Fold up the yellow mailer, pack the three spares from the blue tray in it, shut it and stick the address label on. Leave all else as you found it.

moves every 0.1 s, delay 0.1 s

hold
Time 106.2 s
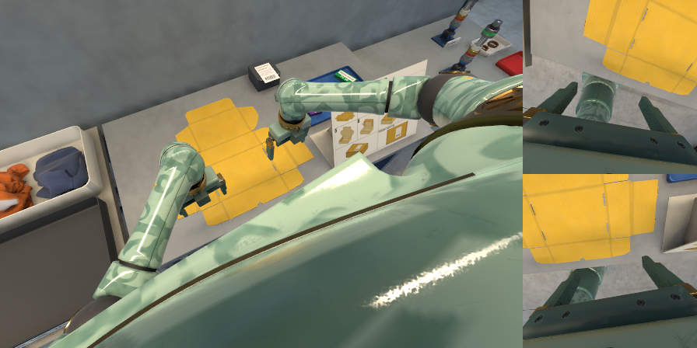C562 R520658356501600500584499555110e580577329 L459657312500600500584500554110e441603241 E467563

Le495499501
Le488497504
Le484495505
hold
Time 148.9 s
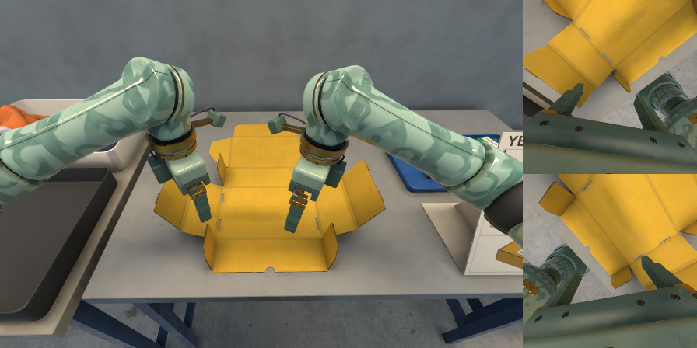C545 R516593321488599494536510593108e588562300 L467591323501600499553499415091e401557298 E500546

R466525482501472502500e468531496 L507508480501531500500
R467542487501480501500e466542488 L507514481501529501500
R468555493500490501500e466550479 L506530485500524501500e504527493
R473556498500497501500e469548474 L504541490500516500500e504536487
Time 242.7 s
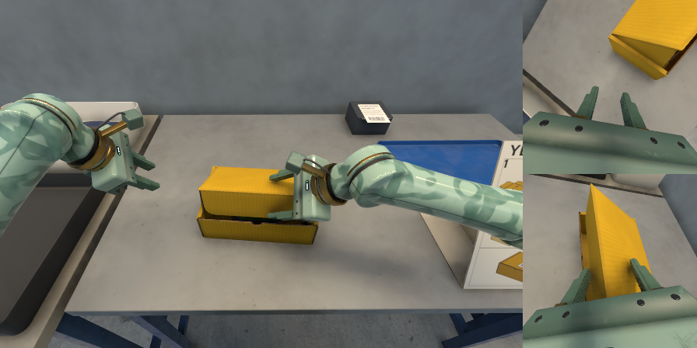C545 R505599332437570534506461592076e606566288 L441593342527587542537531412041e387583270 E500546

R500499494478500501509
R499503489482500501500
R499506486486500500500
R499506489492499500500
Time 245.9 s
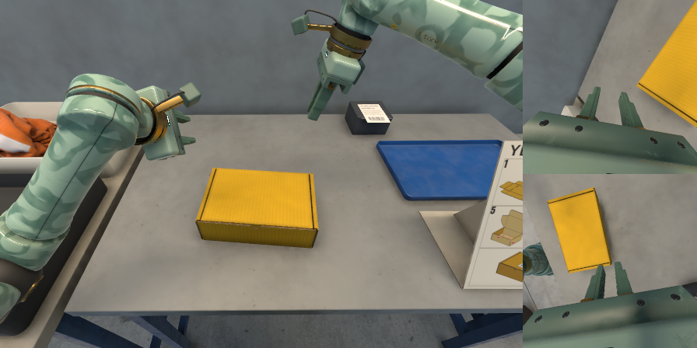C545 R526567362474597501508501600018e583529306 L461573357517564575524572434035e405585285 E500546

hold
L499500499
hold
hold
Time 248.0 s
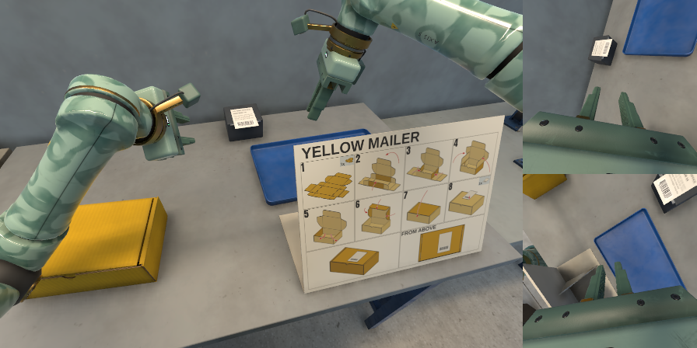C545 R526567362474596501508501600018e581529306 L460573357516564575523572434035e403585284 E500546

hold
hold
hold
hold
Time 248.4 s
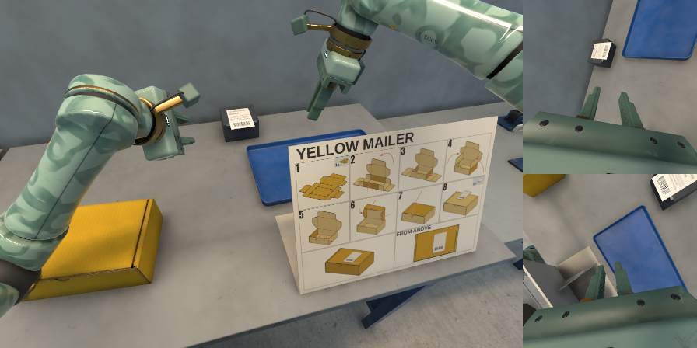C545 R526567362474597501508501600018e584529306 L460573357517564575524572434035e405585285 E500546

hold
hold
hold
L510514521506501502497
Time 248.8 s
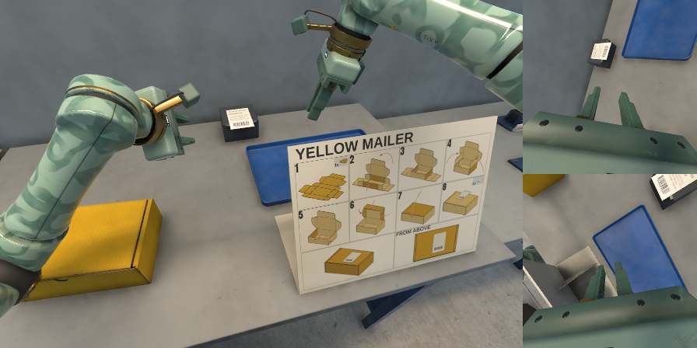C545 R526567362474597501508501600018e584529306 L460573357517564575524572434035e405585285 E500546

L521528543512501505500
L526535554515502506500
L526535554517502506500
L525534552517502506500
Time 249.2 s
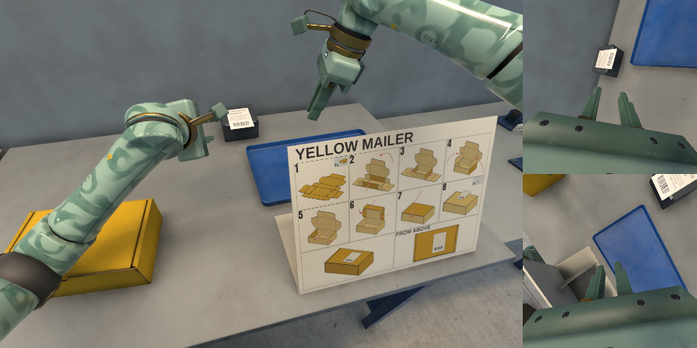C545 R526567362474597501508501600018e583529305 L470586377514550586517584448032e413589285 E500546

L526534551517502506497
L526533552517502506500
L524532548515502506500
L516520530510502504500
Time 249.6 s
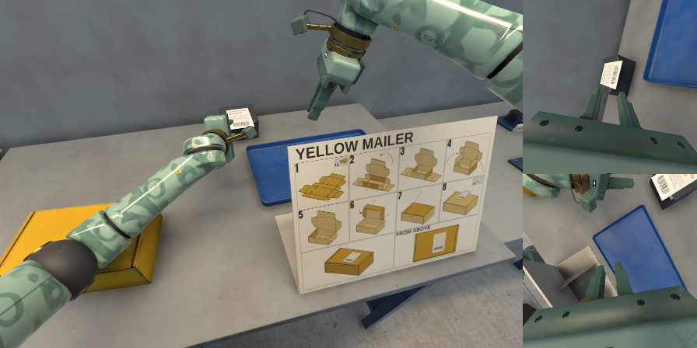C545 R526567362474597501508501600018e583529305 L480600398513531594508594468029e427588290 E500546

hold
L501499500
hold
L501501502
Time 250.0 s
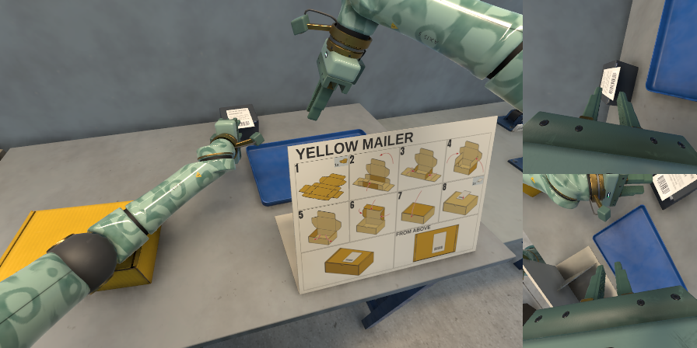C545 R526567362474597501508501600018e584529306 L482602401513527595506596472029e430588291 E500546

L503506513
L505511525
L505511526
L504507521
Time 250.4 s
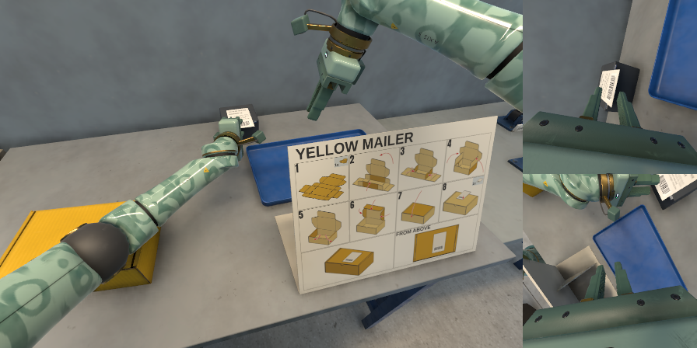C545 R526567362474597501508501600018e583529305 L483605409513527595506596472029e438583295 E500546

L502503511
hold
hold
L500499500500499499472
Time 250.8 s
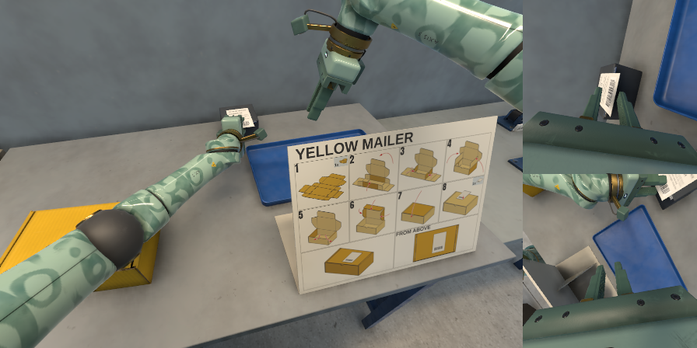C545 R526567362474597501508501600018e583529306 L484606412514527595506596472029e441580297 E500546

hold
L500499499500500500500
L500501499
hold
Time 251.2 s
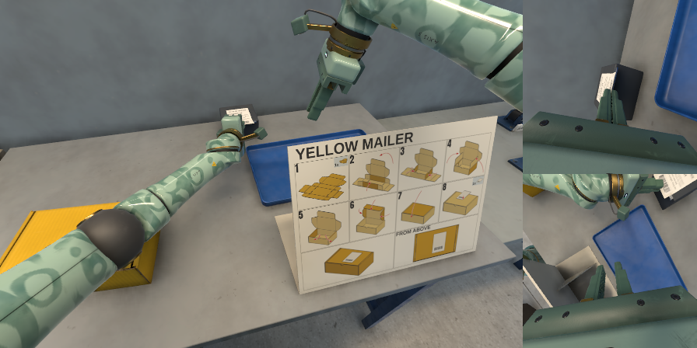C545 R526567362474597501508501600018e583529306 L484606412513527595507596472000e442580297 E500546

hold
hold
L501483495
L502464490e479498502
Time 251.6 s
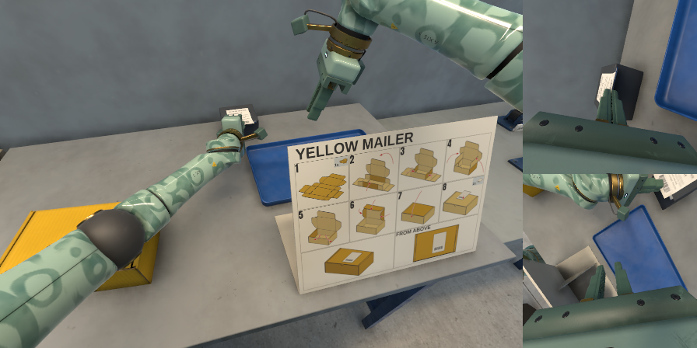C545 R526567362474597501508501600018e583529305 L484606412513527595506596472000e442580297 E500546

L504452484e476497502
L503457484
L503473490
L501490497
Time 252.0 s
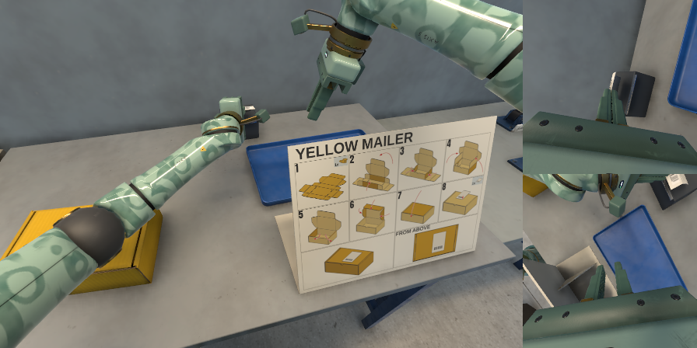C545 R526567362474597501508501600018e583529306 L485588407513527595507596472000e434580298 E500546

hold
hold
hold
B499505502
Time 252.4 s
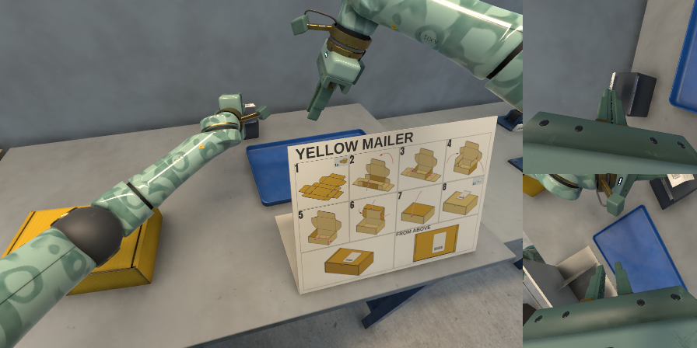C545 R526567362474597501508501600018e583529306 L485588407513527595507596472000e433579298 E500546

B497513507
B494523512
B491531517
B489539520
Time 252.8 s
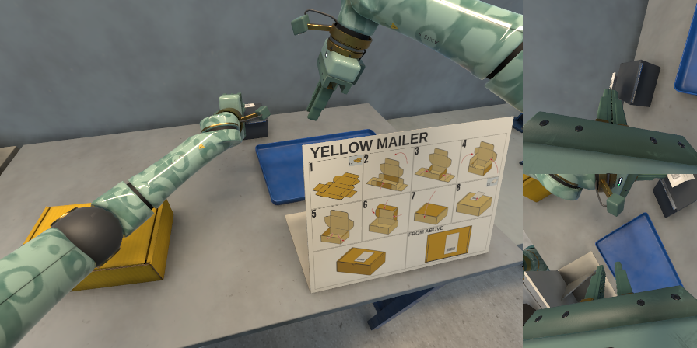C545 R526567362474596501508501600018e583529305 L485588407513527595507596472000e433579297 E500546

B487545523
B486551526
B485554528
B484555529
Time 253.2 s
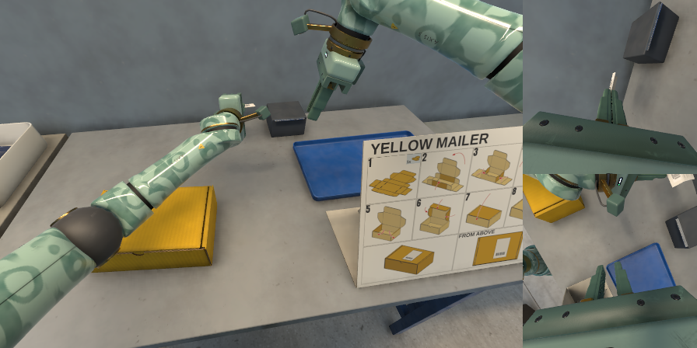C545 R526567362474597501508501600018e583529305 L485588407513527595507596472000e433579297 E500546

B484554529
B485552527
B486548525
B488543523
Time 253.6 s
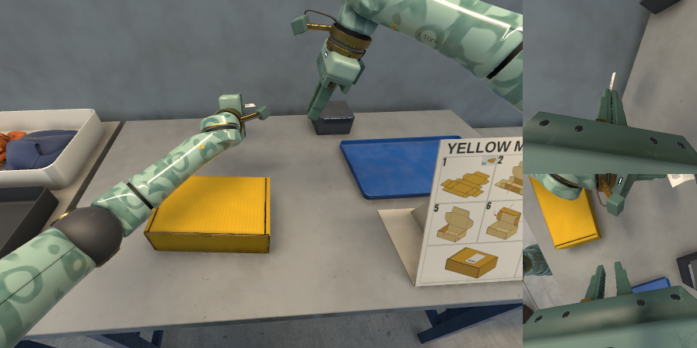C545 R526567362474597501508501600018e584529306 L485588407513527595507596472000e433579298 E500546

B490536520
B492528515
B495519510
B498510505
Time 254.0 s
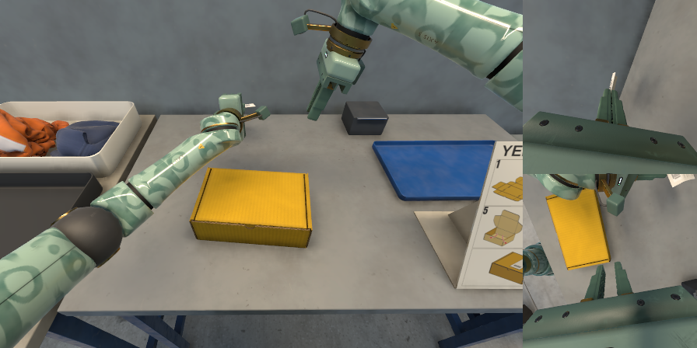C545 R526567362474597501508501600018e584529306 L485588407513527595507596472000e434579298 E500546

hold
hold
hold
hold
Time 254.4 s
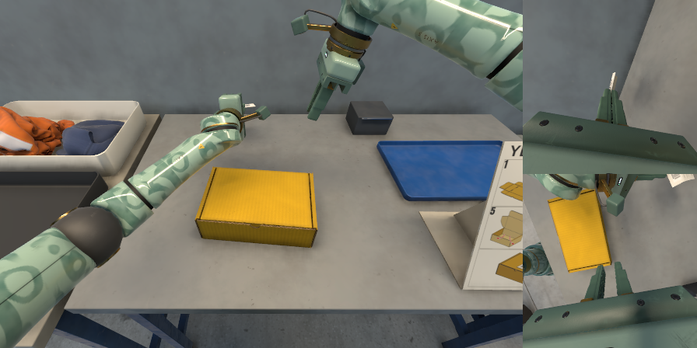C545 R526567362474597501508501600018e583529305 L485588407513527595507596472000e433579297 E500546

hold
hold
hold
L505500476500503500500
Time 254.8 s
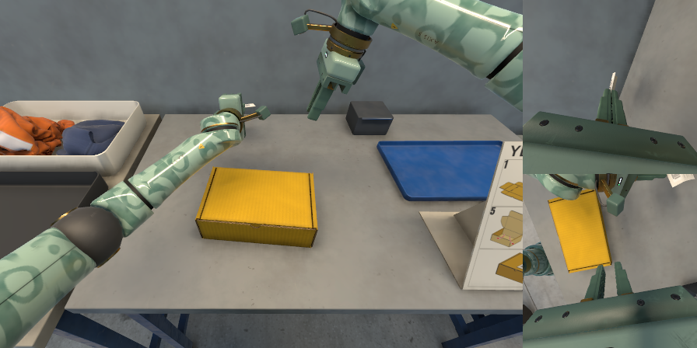C545 R526567362474597501508501600018e583529306 L485588407513527595507596472000e433579298 E500546

L509501453500505500500
L511501442500507500500
L512500443500507500500
L513501442500507500500
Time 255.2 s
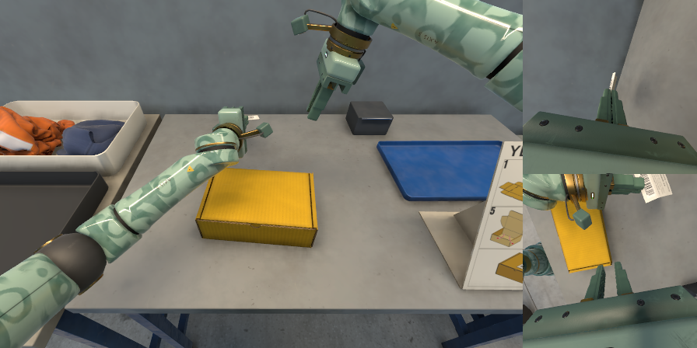C545 R526567362474597501508501600018e584529306 L489588386521528594504596471000e424590288 E500546

L513501443500507500500
L512501442500507500500e484516476
R499502497 L512501442500507500500e485515477
R496519488 L512502442500507500500e489515476
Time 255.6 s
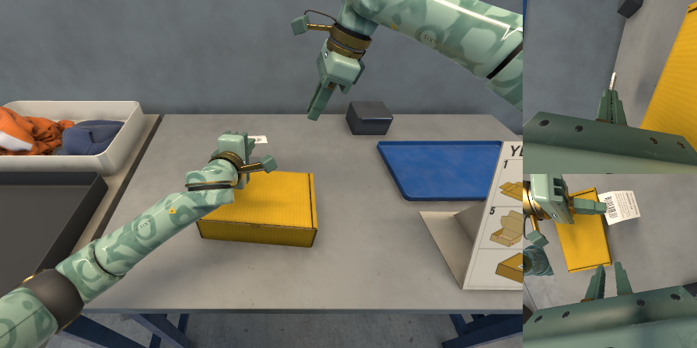C545 R526568362474597501508501600018e584529306 L494589362530528591501596471000e418597278 E500546

R494538479500501500500 L513502442500507500500e491515475
R493548473 L513502441500507500500
R490548472 L512504443501507500500
R481544477 L510514454500506500500
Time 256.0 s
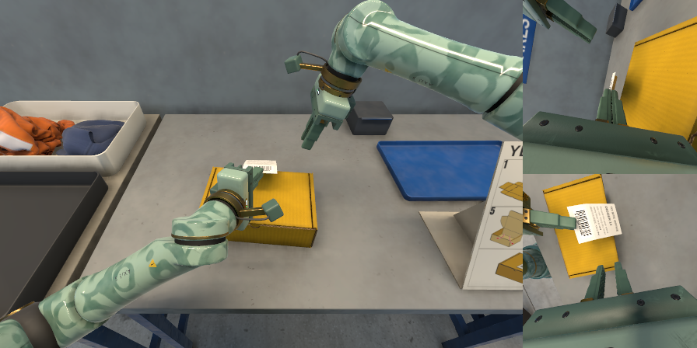C545 R522586352474597502509501600018e590539304 L499590338539527588498596471000e414603267 E500546

R470539483500501500500 L508526467500505500500
R458527493 L505530485
R452518499 L502527497
R467519502 L500516502
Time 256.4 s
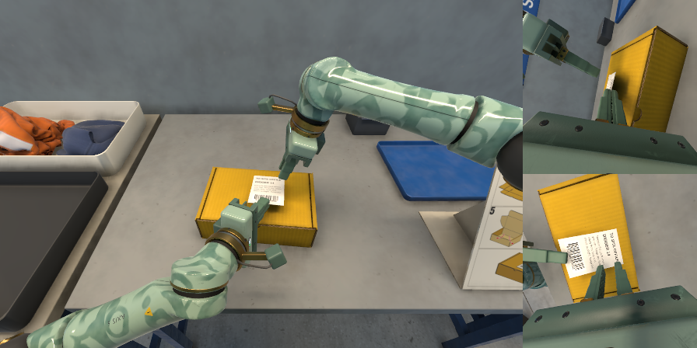C545 R509598348474597502510501600018e585546305 L501600330543527586497596471000e412606260 E500546

R487526501 L500507501
R500524501
R501517500
R500508500
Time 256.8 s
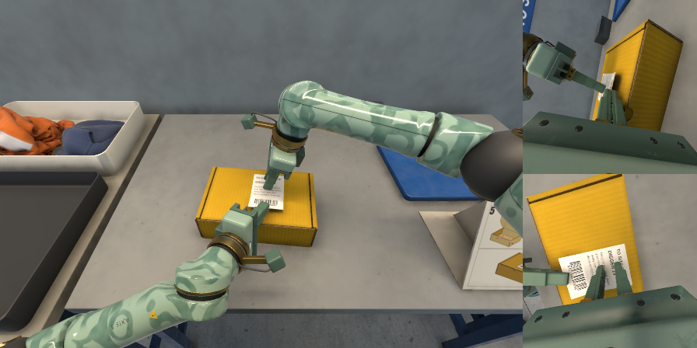C545 R503607349474597502510501600018e577551307 L501604330543528586497596471000e411606259 E500546

hold
hold
L500497499501500500510
L500495499
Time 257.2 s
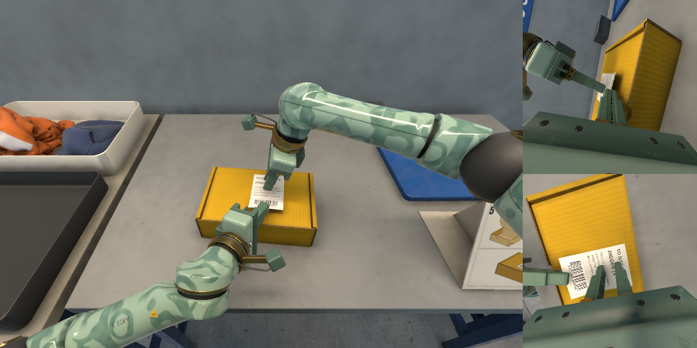C545 R503607349474597502510501600018e577552307 L501604330543528586497595470001e412606259 E500546

L499495497500502499500
L489493487500511497500
R500504499 L477490478500520494514e435464500
R500496496 L458483481500517495500
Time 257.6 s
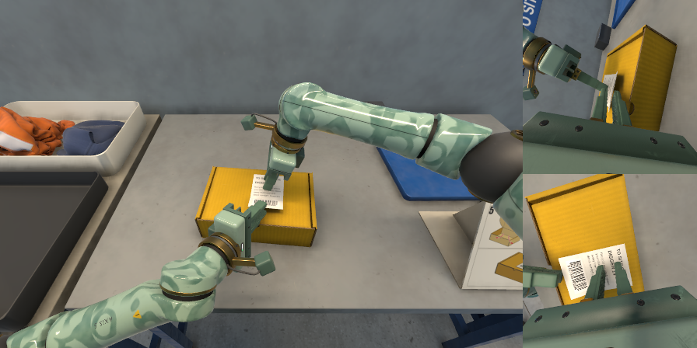C545 R503607349474597502510500600018e577552307 L497600325555526579497596471025e399600259 E500546

R499488489 L443477492499509497510
R499486474 L438474501500507498500
R498492462 L437474506500509497506
R498503469 L439475510500513496500
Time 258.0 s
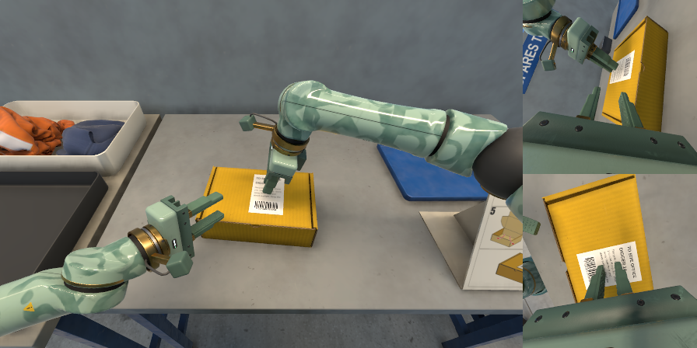C545 R503603341474597502510500600018e580550306 L476592324565524572497596471040e377581254 E500546

R498510482 L443477512500515495500
R500513493 L462484509500510496500
R500511498 L486494503500504499500
R501507499 L500499500500501500500
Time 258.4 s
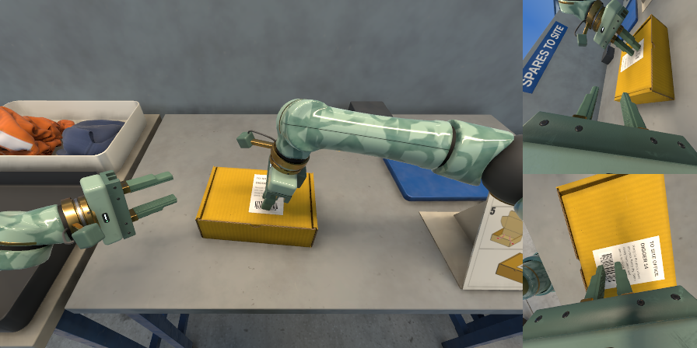C545 R502607334474597502510500599018e583552305 L456585328577521561497596471041e363555246 E500546

hold
hold
hold
hold
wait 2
